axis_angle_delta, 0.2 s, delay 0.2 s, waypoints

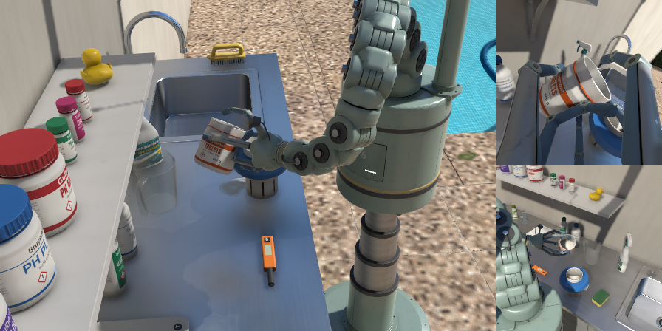R 427 -226 251, -2 -97 -26, -78 18 -60, 102, tips 0 -57 195, 71 -23 191, 32 44 196, -35 48 195, 37 12 115. Camera 1229 642 1008, -58 -57 -57, -68 73 -5

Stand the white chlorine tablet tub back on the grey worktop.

position: 1.8 1.7 -1.5; rotation: -0.17 0.82 0.55 16.7; gripper: 8.7; thumb: 0.0 1.6 -0.1; index: 0.0 0.0 0.0; middle: -0.8 -1.1 -0.1; ring: 0.7 -1.1 0.0; little: 0.0 0.0 0.0
